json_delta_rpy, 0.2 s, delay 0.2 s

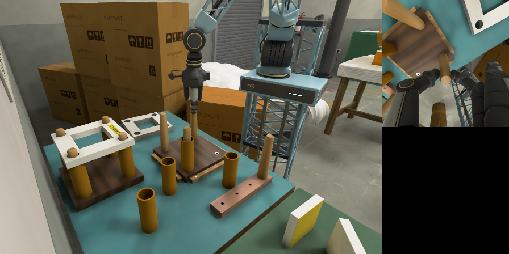R 460 -192 1076, -5 -4 -100, -78 -62 6, 22, tips 0 -24 176, 30 103 173, 0 22 178, -30 95 176. Base. Camera 1185 343 1453, -70 -53 -47, -60 80 0

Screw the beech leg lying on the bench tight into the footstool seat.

{"arm": {"position": {"x": 0.3, "y": 0.0, "z": -0.4}, "rotation": {"roll": -0.1, "pitch": -0.1, "yaw": -23.4}, "grip": 0.05}}
